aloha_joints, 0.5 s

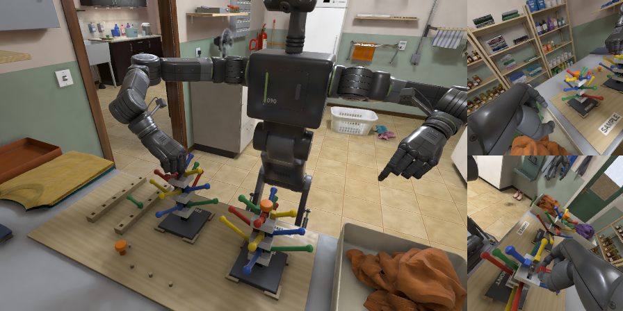R joints 95 51 -100 86 130 -66 -60, 463 -200 227, -9 3 -100, 5 100 2, 0, tips 15 35 123, 16 57 125, 7 44 65, -9 41 58, -20 38 54. L joints 114 103 -105 127 102 -46 10, 360 325 313, 15 -39 -91, -93 26 -26, 18, tips 15 -24 124, 16 -70 125, 6 -44 74, -10 -40 66, -22 -39 60. Torso joints 371. Base. Camera 959 189 644, -80 -34 -50, -40 92 2
[1.994, 1.802, -1.830, 2.219, 1.783, -0.801, 0.170, 0.19, 0.015, -0.024, 0.124, 0.016, -0.070, 0.125, 0.006, -0.044, 0.074, -0.010, -0.040, 0.066, -0.022, -0.039, 0.060, 1.662, 0.889, -1.752, 1.499, 2.260, -1.159, -1.053, 0.00, 0.015, 0.035, 0.123, 0.016, 0.057, 0.125, 0.007, 0.044, 0.065, -0.009, 0.041, 0.058, -0.020, 0.038, 0.054, 0.371, 0.000, 0.000, 0.000]

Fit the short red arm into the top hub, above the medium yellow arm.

[1.995, 1.802, -1.830, 2.219, 1.784, -0.801, 0.171, 0.18, 0.015, -0.024, 0.124, 0.015, -0.070, 0.125, 0.006, -0.044, 0.074, -0.010, -0.041, 0.066, -0.021, -0.039, 0.059, 1.659, 0.889, -1.751, 1.500, 2.260, -1.157, -1.053, 0.00, 0.019, 0.062, 0.111, 0.022, 0.027, 0.109, 0.007, 0.044, 0.065, -0.009, 0.041, 0.057, -0.020, 0.038, 0.054, 0.371, 0.000, 0.000, 0.000]
